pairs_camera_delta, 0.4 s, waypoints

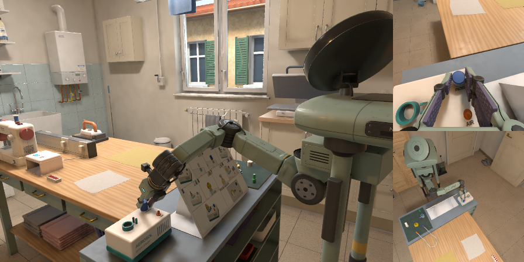R -187 255 929, -41 63 66, 75 -18 64, 28. Base. Camera 1382, -3 -97 -24

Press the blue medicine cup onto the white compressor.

position x=+0 y=-3 z=-1 rotation rx=+0.0 ry=+0.0 rz=-0.1 grip=+9 | base forward=+0 left=+0 turn_left=+0.0
